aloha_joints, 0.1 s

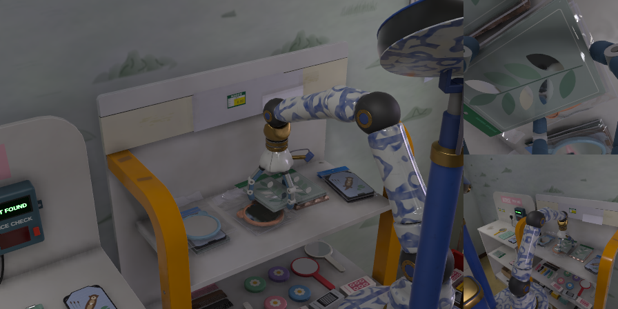R joints -2 26 6 88 -3 66 -114, 548 50 66, 1 -1 -100, -53 85 -1, 116, tips 0 -71 147, 53 29 148, -58 32 147. Torso joints 538. Base. Camera -607 900 950, 75 -46 -47, -53 -85 -2
[-0.031, 0.448, 0.101, 1.543, -0.056, 1.144, -1.987, 0.82, 0.000, -0.071, 0.147, 0.053, 0.029, 0.148, -0.058, 0.032, 0.147, 0.538, 0.000, 0.000, 0.000]

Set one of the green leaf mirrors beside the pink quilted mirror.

[0.069, 0.488, 0.083, 1.481, -0.051, 1.165, -2.100, 0.71, 0.000, -0.058, 0.148, 0.046, 0.023, 0.148, -0.048, 0.018, 0.148, 0.538, 0.000, 0.000, 0.000]
